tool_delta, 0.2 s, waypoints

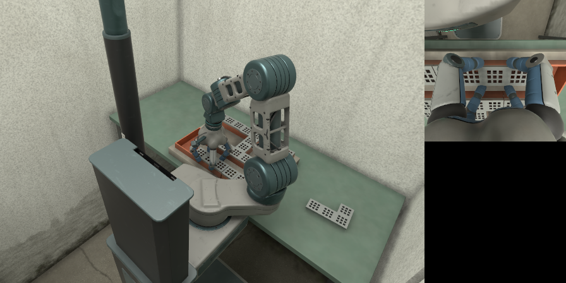R 42 783 794, 0 100 0, -8 0 100, 68, tips 0 -44 156, 44 0 157, 0 43 157, -43 0 157. Base. Camera 857, 4 66 75, 100 -6 0

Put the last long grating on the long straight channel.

R500500502500500500485t500509498i485498496m500484496r516498496 B500500500
